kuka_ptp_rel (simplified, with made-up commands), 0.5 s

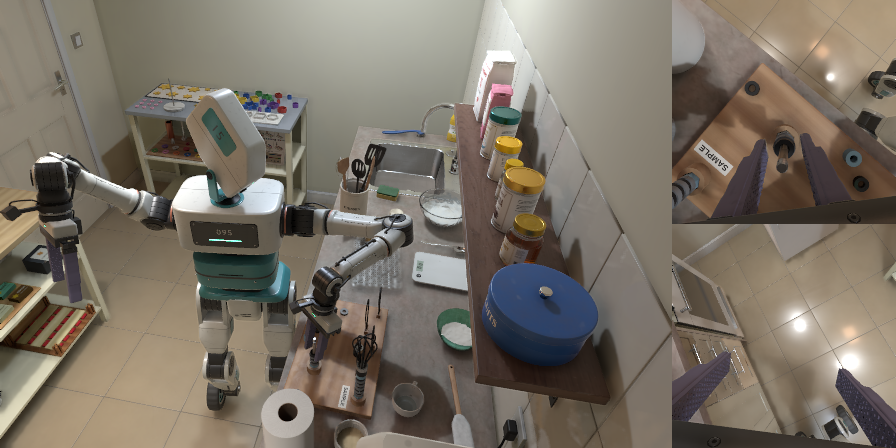R joints 154 40 -120 79 -58 97 -102, 487 -280 409, 34 0 -94, -66 -71 -25, 128. L joints 125 69 -118 118 104 -80 -6, 409 294 109, 10 -12 -99, -78 -63 0, 40. Torso joints 386. Base. Camera 1213 342 1193, -79 0 -61, -3 100 4

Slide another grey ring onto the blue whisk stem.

R: PTP_REL {A1 0.10, A2 -0.01, A3 0.03, A4 0.10, A5 0.03, A6 0.03, A7 0.10}
L: PTP_REL {A1 1.65, A2 7.88, A3 0.22, A4 4.23, A5 -1.60, A6 -3.73, A7 -2.68}
